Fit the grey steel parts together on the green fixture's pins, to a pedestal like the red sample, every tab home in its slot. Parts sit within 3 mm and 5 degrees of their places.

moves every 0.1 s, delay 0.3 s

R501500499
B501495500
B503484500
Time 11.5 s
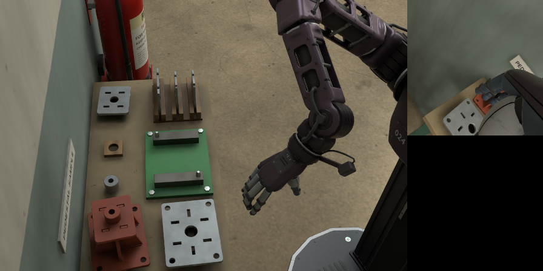C549 R537710388500600500409500458081t513490603i518589604m503590605r489590602l476588586e546640460

B506469500
B509458500
B510452500
B510454500
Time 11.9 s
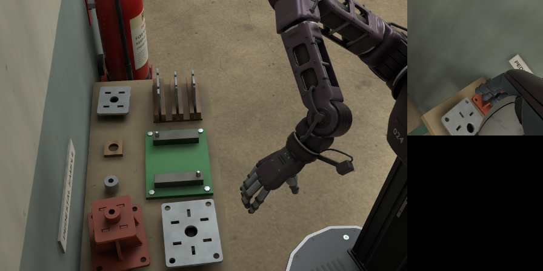C549 R535710392500600500409500458081t513490603i518589604m503590605r489590602l476588586e542640465

B508463500
B505477500
R505499495
hold
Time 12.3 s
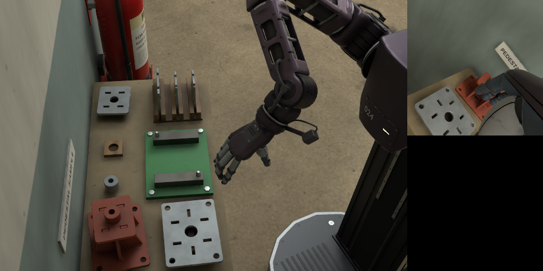C549 R521710409500600499409500458081t513490603i518589604m503590605r489590602l476588586e531640480

hold
hold
hold
hold
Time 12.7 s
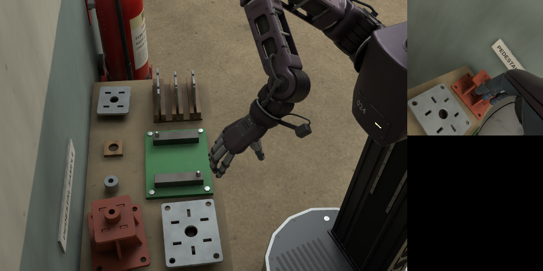C549 R522710409500600500409500458081t513490603i518589604m503590605r489590602l476588586e530640481

hold
hold
hold
hold
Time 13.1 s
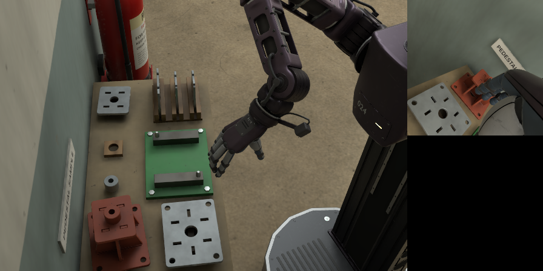C549 R521710410500600500409500458081t513490603i518589604m503590605r489590602l476588586e530640482

R494507498500502502500t500503501i500497501m500496500r500497500l500498501
R487516495499504504500t500512501i500488501m500488500r500488500l500491504
R477527491498507506500m500488500r500488500
R469535490498510508500t500510500i500492500m500494500r500494500l500496502
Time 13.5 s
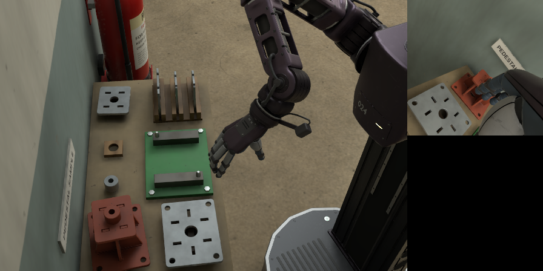C549 R520711410499600500409499459081t513490603i518588604m503589605r489589602l476587586e529641482

R464540489498512509500t500511500i500496500m500498500r500495500l501496502
R462542488497512510500t500503500i500497500m500496500e491530471
R464543488497511510500t501513500i500493500m500495500
R466543489497510509500t500498500i500499500m500497500l500498501
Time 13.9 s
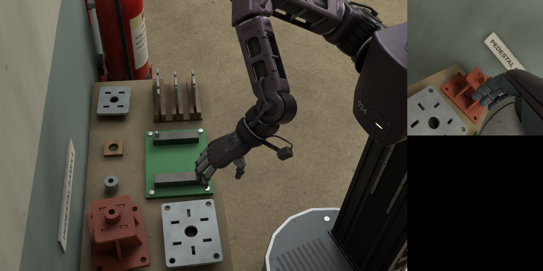C549 R508724407490599498405490471061t513504605i518576606m503578605r490578602l476580590e525650473

R472542492498508507500e490545484
R478539494498506505500e491544489
R486532497e494535493
R492523498e496525497
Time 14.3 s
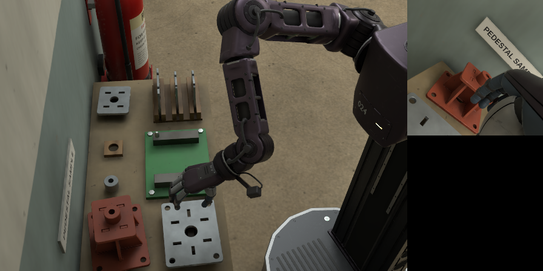C549 R494741403478598497404478485053t513508605i518573606m503574605r490575602l477576591e521665464

R498512499500500501500e497516501
R500504500e499506500
Re500501500
hold
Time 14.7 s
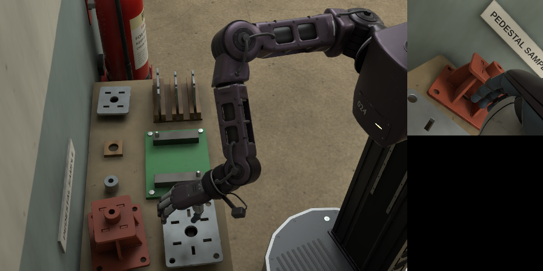C549 R489751402476597497404476488056t513505605i518574606m503574605r490575602l477576591e519676462

hold
hold
hold
R503498499
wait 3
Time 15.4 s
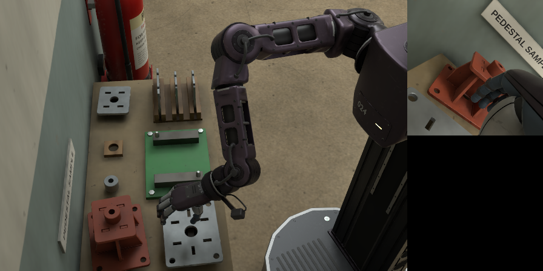C549 R489751402476597497404475488056t513505605i518574606m503574605r490575602l477576591e519676462

R499508500
R497516500
R496521500e498521499
R496521499e498523501
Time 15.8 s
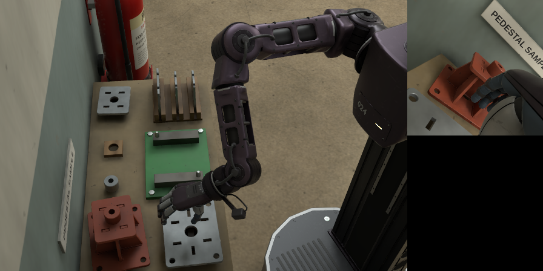C549 R489751402476597497404475488056t513505605i518574606m503574605r490575602l477576591e519677462

R496519500e498523502
R496517500
R497514499e499521504
R498513499
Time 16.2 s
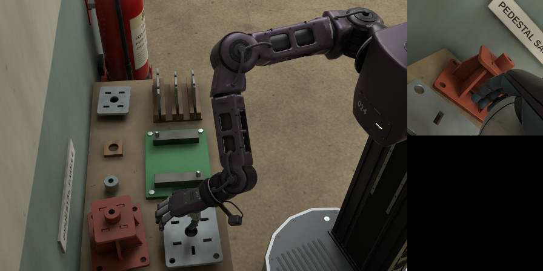C549 R487760402476597497404476487056t513505605i518574606m503574605r490575602l477576591e519685462

R499508500
R500503500
hold
hold
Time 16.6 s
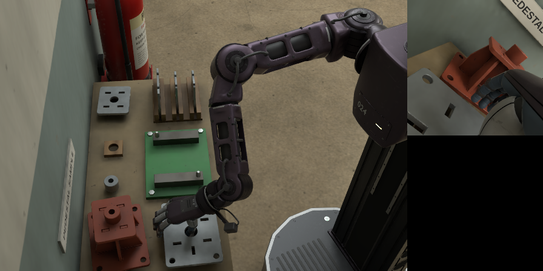C549 R486766402476597497404476488056t513505605i518574606m503574605r490575602l477576591e519692463

hold
R501499500500500501500t500504500i500496500m500495500r500495500l500495500
R502499500500500502500
R502500499500500503500m500495500r500495500l500496500
R502500499499500503500t500504500i500496500m500495500r500495500l500496500
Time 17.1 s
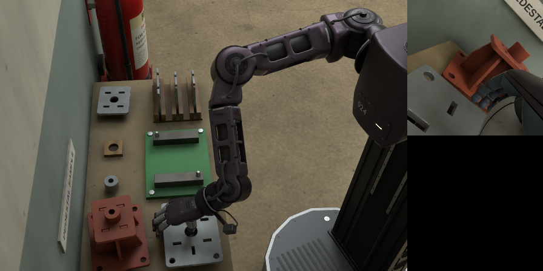C549 R486766402475597497404475488055t513506605i518573606m503573605r490574602l477574592e519692463

R501500500499500503500i500496500m500495500r500495500l500495500
R502500500500500503500t500499500i500496500m500498500r500495500l500495500
R502500500500500503500i500495500m500501500r500498500l500495500
Rt500507499i500496499m500498499
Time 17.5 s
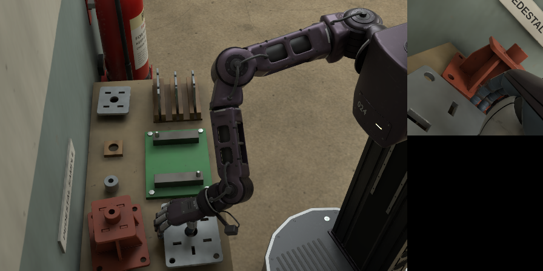C549 R486766401472596496405471488046t513509605i518568606m503567606r490567602l477568592e519693463

R502500500499500502500t501523496i500489498m500493498r500497499
Rt503535490i499482496m500489497r500495499
Rt503536489i499479495m500488497r500494499
R502497500500500501500t503535488i499476494m500486497r500493499l500498500
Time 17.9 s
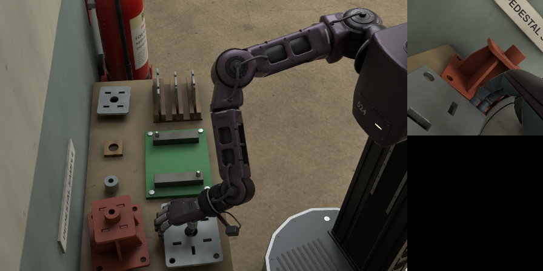C549 R486766401469595496406468488042t513512604i518566605m503567605r490567602l477563592e519694462

R502490500i500477494
R502481500r501493499
R501469502
R501462508
